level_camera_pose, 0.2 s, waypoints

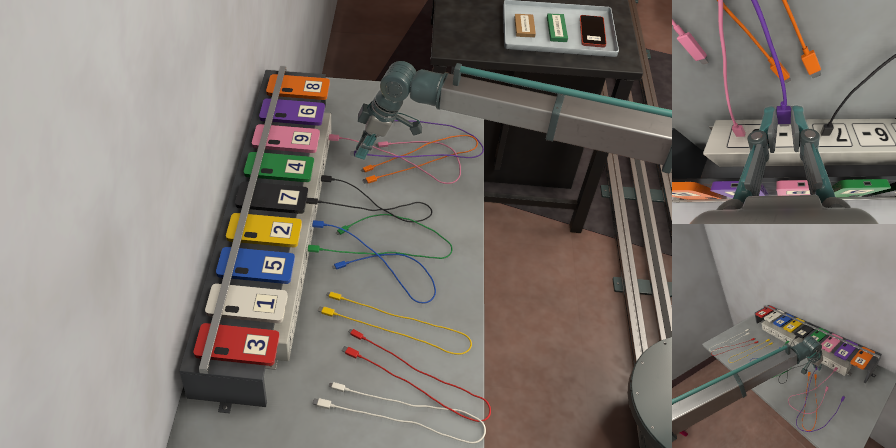R 65 1362 1449, -34 94 3, -8 0 -100, 15. Base. Camera 1434, 0 75 66, 100 0 0
R516841612466594503492500400015 B500500500

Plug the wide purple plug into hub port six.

R504841588466594502496500400000
